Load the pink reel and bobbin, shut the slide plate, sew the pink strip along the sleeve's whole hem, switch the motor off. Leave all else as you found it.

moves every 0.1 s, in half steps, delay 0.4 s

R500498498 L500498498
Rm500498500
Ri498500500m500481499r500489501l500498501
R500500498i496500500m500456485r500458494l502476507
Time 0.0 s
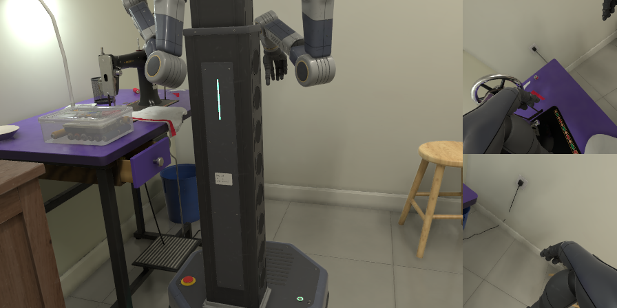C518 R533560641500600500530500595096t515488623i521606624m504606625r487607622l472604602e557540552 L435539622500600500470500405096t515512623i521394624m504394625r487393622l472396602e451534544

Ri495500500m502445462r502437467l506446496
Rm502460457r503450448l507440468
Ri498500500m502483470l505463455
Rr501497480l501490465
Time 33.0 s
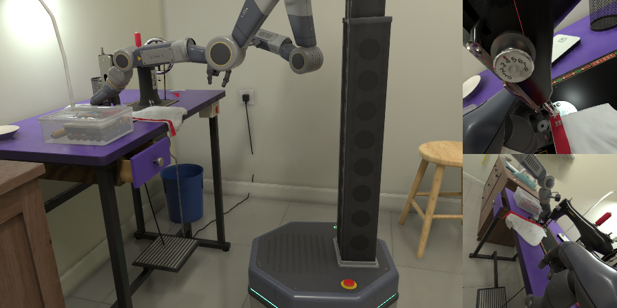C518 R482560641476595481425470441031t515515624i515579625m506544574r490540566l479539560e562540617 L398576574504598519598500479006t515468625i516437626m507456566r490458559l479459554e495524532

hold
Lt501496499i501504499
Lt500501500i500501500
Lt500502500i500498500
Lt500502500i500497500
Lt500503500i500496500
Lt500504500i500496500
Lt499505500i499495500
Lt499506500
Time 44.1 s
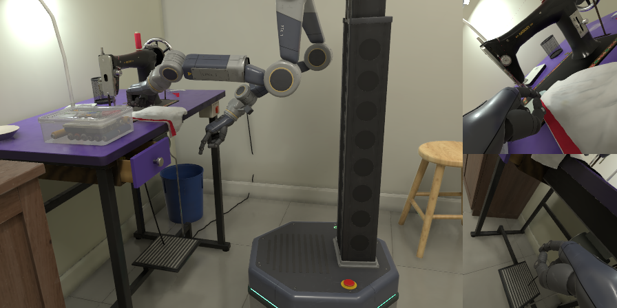C518 R477623620492599494406490468000t533578595i529610621m505540564r490538558l478538554e570539616 L427570565474594524571535439000t533422595i529390622m505460564r490463559l478463554e532540519

R473516539505526485500 L560510460
R481508523504520489500 L549506470
R488504510504514493500 L533504480
L517502489
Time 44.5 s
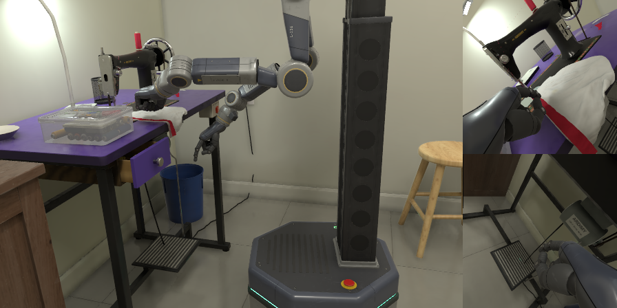C518 R471631632505600498401505491000t533578595i529610621m505540564r490538558l478538554e559541622 L437573557474593525567536435000t533422595i529390622m505460564r490463559l478463554e542541519

hold
hold
hold
hold
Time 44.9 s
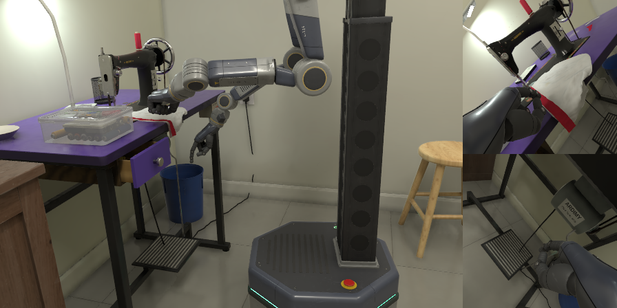C518 R468632636511599500401511502000t533578595i529610621m505540564r490538558l478538554e554541625 L445574552474593525568536435000t533422595i529390622m505460564r490463559l478463554e550540520

hold
R502500502
hold
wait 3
R500502500
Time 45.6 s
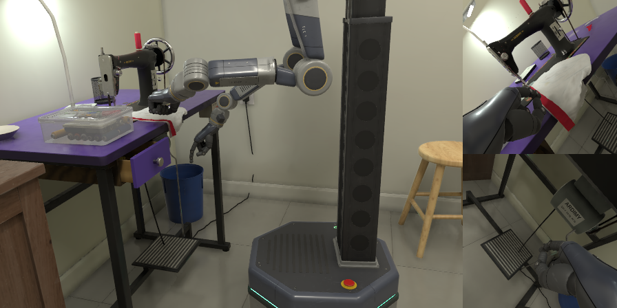C518 R468633636511599500401511501000t533578595i529610621m505540564r490538558l478538554e555541625 L445574552475594525568535435000t533422595i529390622m505460564r490463559l478463554e550540520

R500504500
R502506498e502510500 Le500510500
R502508498e502516500
R502512500e500516500 Le498516500
R500514500e498516500 Le498516500
R500516500e500518500 Le496518499
